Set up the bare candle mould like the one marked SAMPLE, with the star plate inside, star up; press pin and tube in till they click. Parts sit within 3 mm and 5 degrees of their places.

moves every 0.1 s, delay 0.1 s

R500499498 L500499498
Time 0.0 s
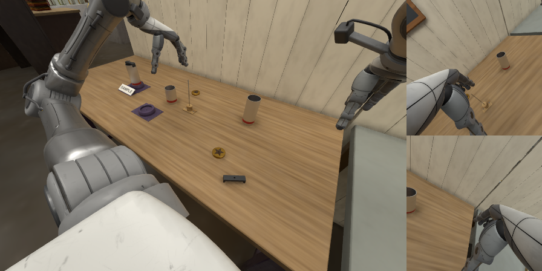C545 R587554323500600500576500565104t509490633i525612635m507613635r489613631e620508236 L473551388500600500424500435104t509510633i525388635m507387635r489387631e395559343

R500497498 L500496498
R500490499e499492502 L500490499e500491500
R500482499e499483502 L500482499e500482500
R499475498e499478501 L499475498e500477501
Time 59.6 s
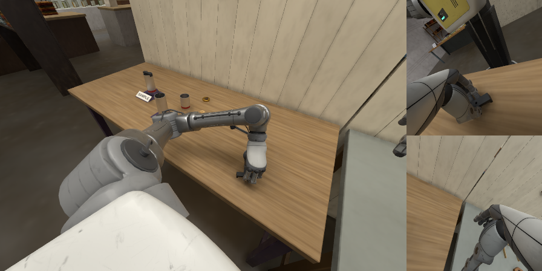C545 R602554303500600500581500559104t509490633i525612635m507613635r489613631e630509215 L543632328499600500506500600015t516465634i526435635m507434634r489456571e465599363

Lt502479492m499509496r500500497
Lt502480493m499509496r500500497
Lt501480493i498512496r500500497
Lt501480493r500500497
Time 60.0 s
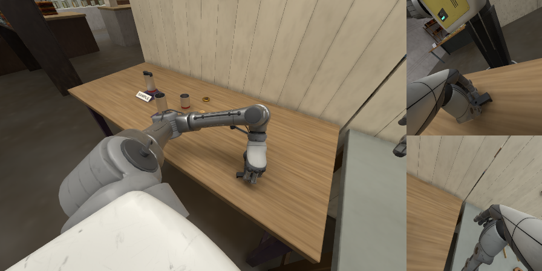C545 R602554303500600500581500559104t509490633i525612635m507613635r489613631e630509215 L543631328499600500506500600013t516464633i525436635m506434634r489456567e465599363

Lt501481493i498511496m500509497r500499497
Lt501482494m500508497r500499497
L500498499t501483494i498510496r500499497
L500492499t501484495i499510497m499507497
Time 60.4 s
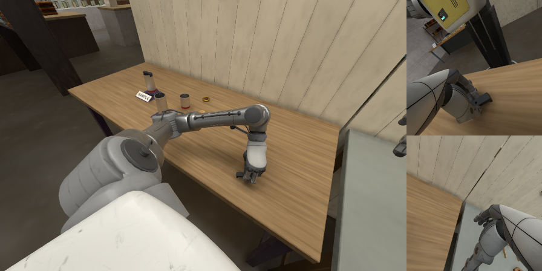C545 R602554303500600500581500559104t509490633i525612635m507613635r489613631e630509215 L543631328499600500506500600013t516464633i525436635m507435634r489455563e465599363

L500484499t500484495i499509497r500499498
L499482499t500485495
L499484499t500485495m500506497r500498499
L500490499t500485495i499508497
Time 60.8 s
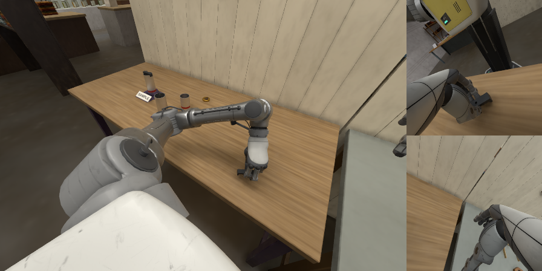C545 R602554303500600500581500559104t509490633i525612635m507613635r489613631e630509215 L543626328500600500505500600013t516464634i526436635m506435634r489454561e466596364

Lt500486496m500506498
Lt500485495
Lt500485495
Lt500484495
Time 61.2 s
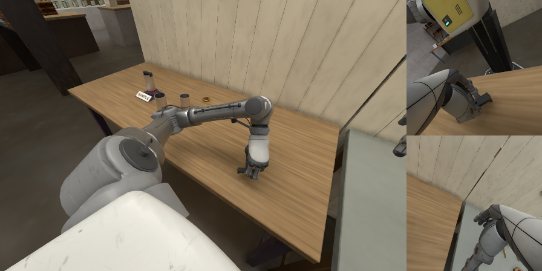C545 R602554303500600500581500559104t509490633i525612635m507613635r489613631e629509215 L544624328500600500506500600013t516465634i526436635m507434635r489453560e467595365

Lt500485495
L498499500500499500500t500485495
L493496506500497500500t500485495
L485492513500495500500t500485495
L477489521500491500500t500485495
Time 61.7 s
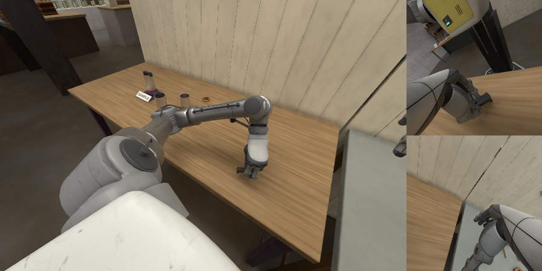C545 R602554303500600500581500559104t509490633i525612635m507613635r489613631e629509215 L542624329499600500503500600013t516465634i526436635m507434635r489453560e464594365

L471486528500487500500t500485495
L469485530500484500500t500485495
L469485530500483500500t500485495
L471487527500482501500t500485495
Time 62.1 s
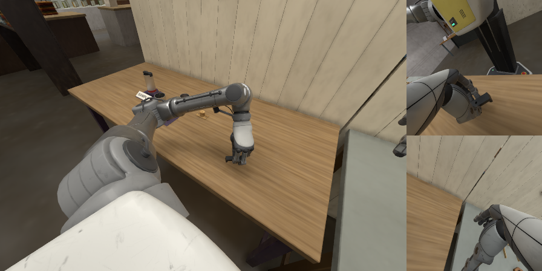C545 R602554303500600500581500559104t509490633i525612635m507613635r489613631e630509215 L531618340500600500485500599013t516465634i526436635m507434635r489453560e447587366

L474488525501482501500t500485495m500507497
L476488524501482501500t500485495
L476488523501482501500t500485495e467482490
L477489521500482501500t500485495
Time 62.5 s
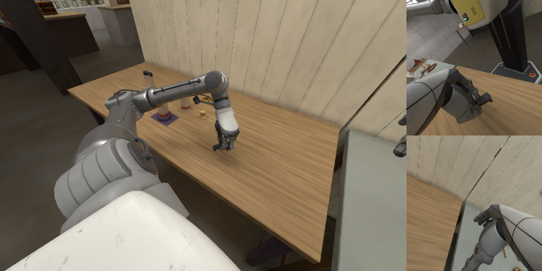C545 R602554303500600500581500559104t509490633i525612635m507613635r489613631e630509215 L520613352499600500459499591013t516465634i526436635m507434635r489453560e429577363

L478489520500482500500t500485495
L479490520501482500500t500485495
L479490520501482501500t500485495
L479490519500482501500t500485495
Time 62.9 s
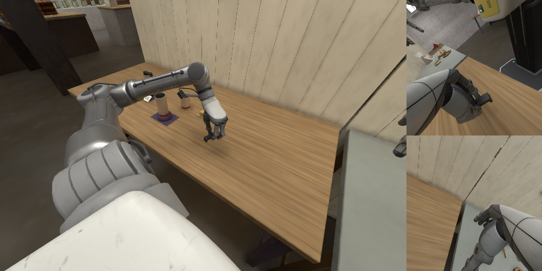C545 R602554303500600500581500559104t509490633i525612635m507613635r489613631e630509215 L510609362499600500436499577013t516465634i526436635m507434635r489453560e415568358

L480490518500482500500t500485495
L480490518501482500500t500485496
L480490518501482501500t500485496
L480490518501482501500t500485495
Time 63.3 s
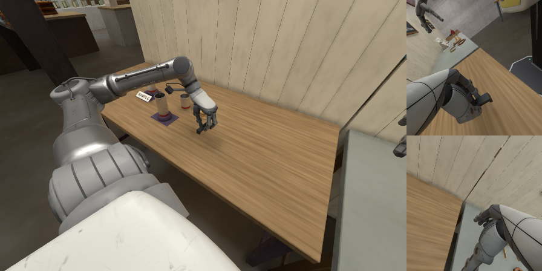C545 R603554303500600500581500559104t509490633i525612635m507613635r489613631e630509215 L501605371499600500417499556013t516465634i526436635m507434635r489453560e405562351

L481491518501482501500t500486495i498507498
L481491518501482501500t499487495m499506497
L481490517500482501500t499487496
L481490517500481501500t499487496
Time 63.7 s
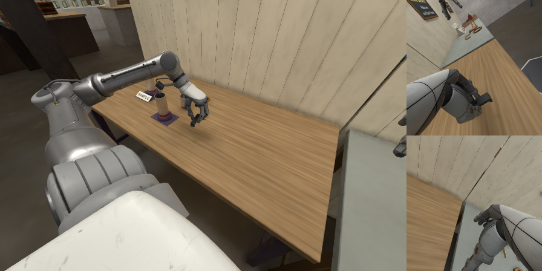C545 R603554303500600500581500559104t509490633i525612635m507613635r489613631e630509215 L493601380498600500405498531013t516465633i526436635m507435634r489453560e398562345

L481490518501482501500t500484495i499509497m500507497
L480490518501482500500t500483494
L480491518501482500500t500483494
L480491518501482501500t500483494
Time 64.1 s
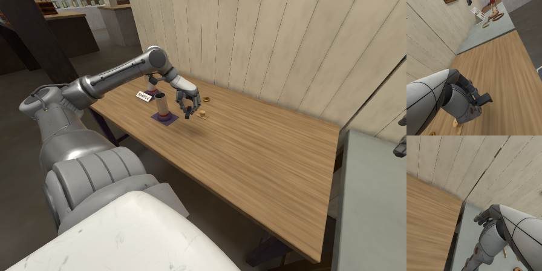C545 R603554303500600500581500559104t509490633i525612635m507613635r489613631e630509215 L485597388498600499400498503013t516465633i526436635m507435634r489453560e393564340

L480490518501482501500t500483495
L480489519501482501500t500483495
L479489520500482501500t500484495
L479489520501482501500t499484495
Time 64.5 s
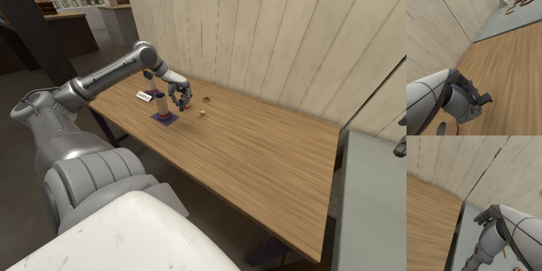C545 R603554303500600500581500559104t509490633i525612635m507613635r489613631e630509215 L476593397498600499403498476013t516465634i526436635m507435634r489453560e390565337

L479489520501482501500t499485495i498508497e496495496
L477488521501482501500t499486496m499506498e497492498
L476488523501482501500t499486496i498507498e498492499
L475488524501482501500t499486496i499507498
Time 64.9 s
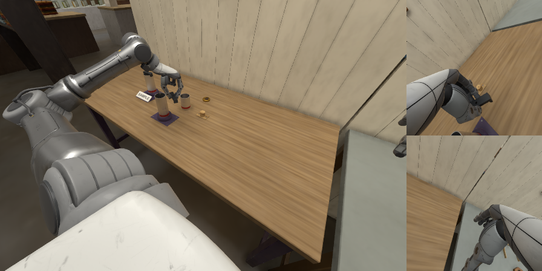C545 R603554303500600500581500559104t509490633i525612635m507613635r489613631e630509215 L466588407498600499413497450013t516465634i526436635m507435634r489453560e388563335

L474486526501482500500t499486496
L471485527501482500500t499487496m500505498
L470486528501483501500t499488496i499507498
L474495525501485501500t499489497i499506498
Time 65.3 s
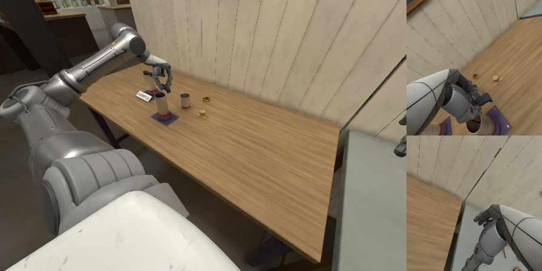C545 R603553303500600500581500559104t509490633i525612635m507613635r489613631e630509215 L455583419498600498430498429013t516465634i526436635m507435635r489453560e389560335

L480505519501488501500t499489497
L489514510501492501500t499489497m500504498e500500500
L497518502501496501500t499489496e498502497
L500516498t499489496
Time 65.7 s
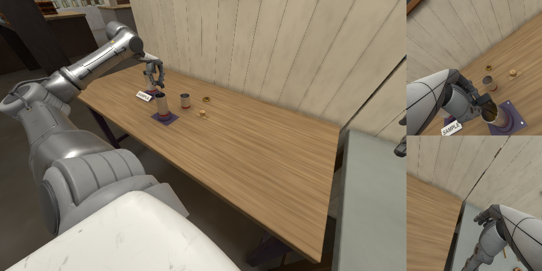C545 R603553303500600500581500559104t509490633i525612635m507613635r489613631e630509215 L446585428498600498444497417014t516465634i526436635m507435635r489453560e389559336

L500511498t499489496
Lt499487496i499507498m499506498
Lt499484495i498508497m499507497
Lt499482495i498509497
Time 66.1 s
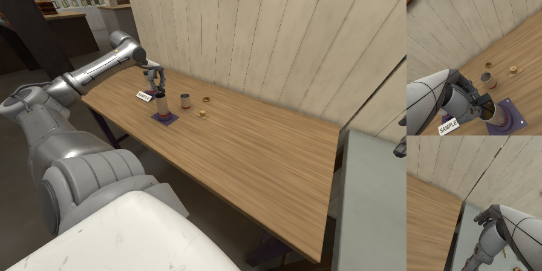C545 R603554303500600500581500559104t509490633i525612635m507613635r489613631e630509215 L446591428497600499445497416014t516465633i526436635m507435634r489453560e388561335

L500499498t499483495m500507497
Lt499483495
Lt499484495
Lt499486495i499508497m499506497
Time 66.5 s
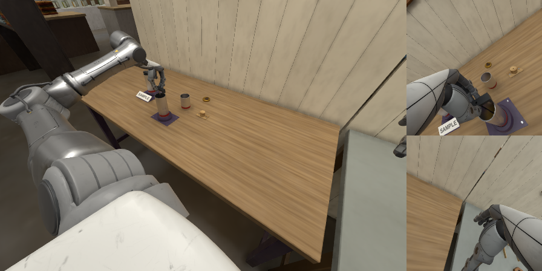C545 R603554303500600500581500559104t509490633i525612635m507613635r489613631e630509215 L446591428497600499445497416013t516465634i525436635m507435634r489453560e388561335

Lt498487496i499507498m499505498
Lt498487496
Lt498487496
Lt498487496m500505498
L500498498t498487496
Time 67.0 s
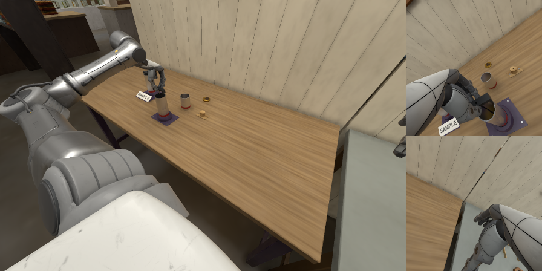C545 R603554303500600500581500559104t509490633i525612635m507613635r489613631e630509215 L446591428497600499445497416013t516465634i526436636m506435634r489453560e388561335

Lt498488496
Lt498488496
Lt498488497i499506498
Lt498488496
L500499499500500499500t498487496i499507497
L499500499499500497500t498487496i499507498
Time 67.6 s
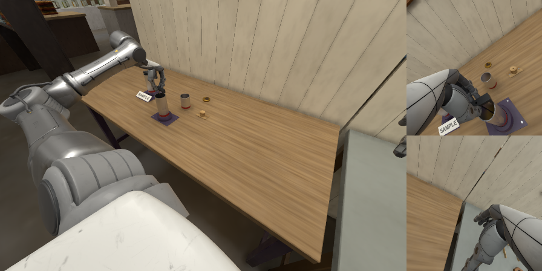C545 R603554303500600500581500559104t509490633i525612635m507613635r489613631e630509215 L446591428497600499445497416014t516465634i526436635m507435634r489453560e388561335

L499502499t498487496
L499504499499500499500t498486496i499507498
L499505498t498487496
L500504498t498487496
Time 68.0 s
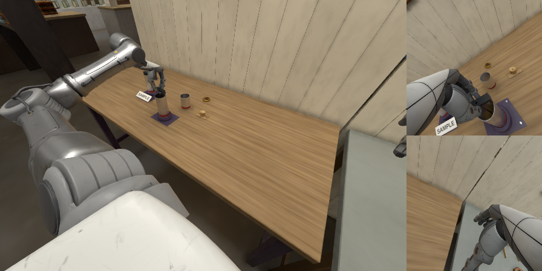C545 R603554303500600500581500559104t509490633i525612635m507613635r489613631e630509215 L446592428500600497445497417013t516465634i526436636m507435634r489453560e389562335

L500504497t498488496
L500504496t497488497i499506498
L500505495t497488497m500504499
L501506496t497488497
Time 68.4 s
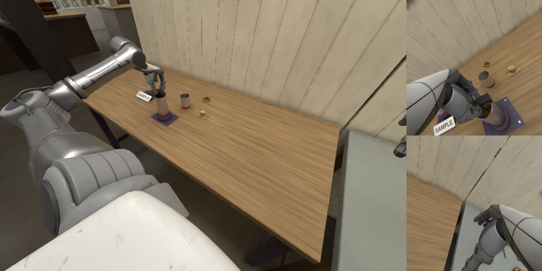C545 R603554303500600500581500559104t509490633i525612635m507613635r489613631e630509215 L446595427500600497445497417014t516465634i526436636m507435634r489453560e388563334

L501506497t497488496
L500506498t497490497i499505498
L500505498t497491497m500504498
Lt497492497m500503498
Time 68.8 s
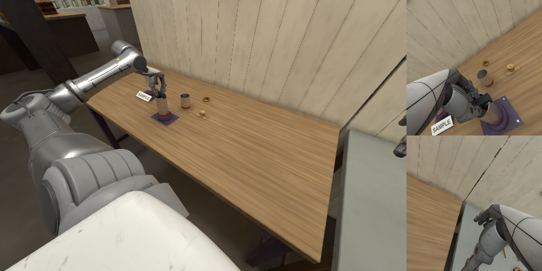C545 R603554303500600500581500559104t509490633i525612635m507613635r489613631e630509215 L446598427500600497445498417014t516465634i526436635m507435635r489453560e388565333

Lt497491497m500503499
Lt497488497
Lt498485495i499507498m499505498
Lt499492498i499503499m500503499
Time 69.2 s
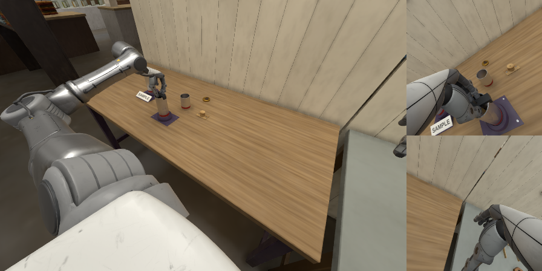C545 R603554303500600500581500559104t509490633i525612635m507613635r489613631e630509215 L446598427500600497445498417014t516465634i526436635m507435634r489453560e388565333

Lt500501500i500501500m500500499
Li500499500m500499500
Lt500501500m500499500
Lt500501500i500499500m500498501
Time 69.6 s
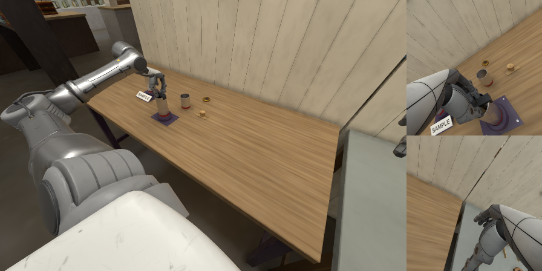C545 R603554303500600500581500559104t509490633i525612635m507613635r489613631e630509215 L446599427500600497445498417016t516467634i526435635m507434634r489453560e388565333

Li500499500
Lt499505500i500495500m500493501
Li500493500m500491501r500502505
Lm500490501
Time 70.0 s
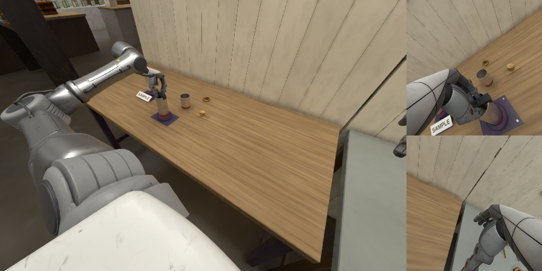C545 R603554303500600500581500559104t509490633i525612635m507613635r489613631e630509215 L446599427500600497445497417021t515470634i526433635m507433634r489453560e388565333

Li500494500m500489502r500501506
Lt499504501i500493501m500488503r500501506
Lt499505501i500493501m500488503r500501505
L500494501t499506501i500493501m500487503r500502504
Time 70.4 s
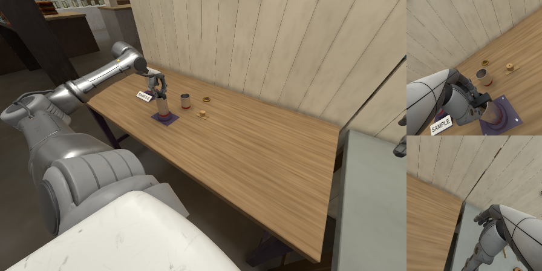C545 R603554303500600500581500559104t509490633i525612635m507613635r489613631e630509215 L446599426500600497445497417021t515468634i525430634m507432633r489455568e388565333

L500485501t499507501i500492501m500486503r500501502
L500475500t499508501i500493501m500485503
L499470497t500501500i500500501m500499501
L495468489t500498500i500504500m500507499
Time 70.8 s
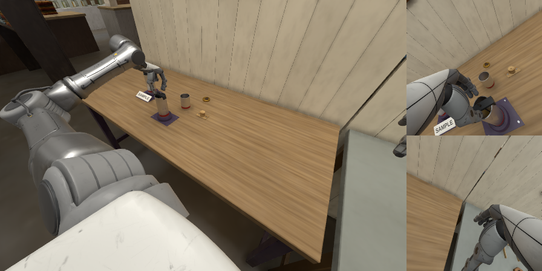C545 R603554303500600500581500559104t509490633i525612635m507613635r489613631e630509215 L446592426500600497445497417039t514475634i525422635m507417636r489457571e388563334

L489470480t501497500m500509499
L484474474e490501486
L482477471e489502484
L482479471t500499500
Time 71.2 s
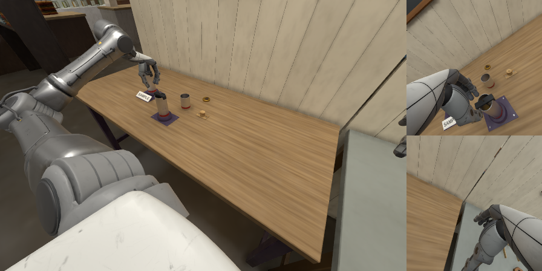C545 R603554303500600500581500559104t509490633i525612635m507613635r489613631e630509215 L441580418500600498445498416030t515473634i525427635m507426635r489457571e385563330

L483480472
L485483475
L489487481
L493491488
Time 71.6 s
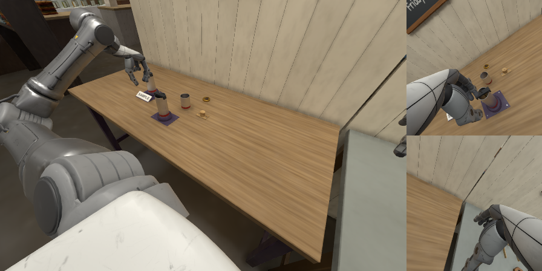C545 R603554303500600500581500559104t509490633i525612635m507613635r489613631e630509215 L434572408500600498445499416029t515472634i525427635m507427635r489457571e381565324

hold
hold
hold
L500499498
